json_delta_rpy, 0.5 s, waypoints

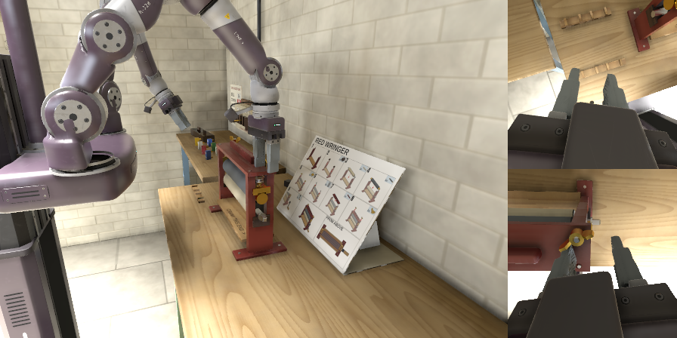R 463 -176 264, 1 0 -100, 21 -98 0, 49. L 335 403 276, 48 -25 -84, -45 -89 0, 34. Base. Camera 185 -898 499, 31 90 -30, 95 -32 -1

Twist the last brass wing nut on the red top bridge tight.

{"right": {"position": {"x": 18.6, "y": 19.9, "z": -0.3}, "rotation": {"roll": 0.1, "pitch": 0.2, "yaw": 10.1}}, "left": {"position": {"x": 0.1, "y": 0.6, "z": -0.2}, "rotation": {"roll": -0.1, "pitch": 0.0, "yaw": 0.0}}, "base": {"forward": 0.0, "left": 0.1, "turn_left": 0.0}}
